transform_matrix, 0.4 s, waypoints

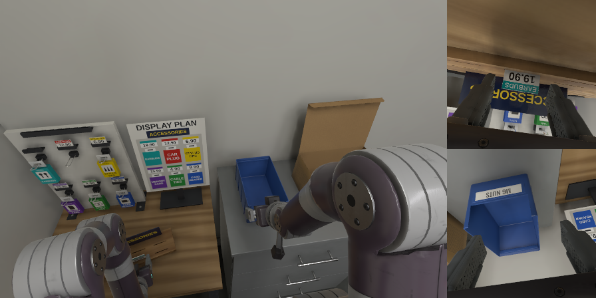R 370 -188 1049, 61 0 -80, 0 100 0, 94. L 375 256 785, 79 20 -57, -25 97 0, 65. Base. Camera 24 -12 1646, 73 -10 -68, -14 -99 0
right matrix: -0.795 -0.001 0.607 0.370 -0.001 1.000 0.001 -0.188 -0.607 0.001 -0.795 1.049; gripper: 0.094
left matrix: -0.557 -0.247 0.793 0.375 -0.141 0.969 0.203 0.256 -0.819 0.001 -0.574 0.785; gripper: 0.065
base: 0.000 0.000 0.000

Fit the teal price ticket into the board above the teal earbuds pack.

right matrix: -0.795 -0.001 0.607 0.370 -0.001 1.000 0.001 -0.188 -0.607 0.000 -0.795 1.049
left matrix: -0.561 -0.238 0.793 0.396 -0.137 0.971 0.194 0.262 -0.816 0.000 -0.578 0.776; gripper: 0.059
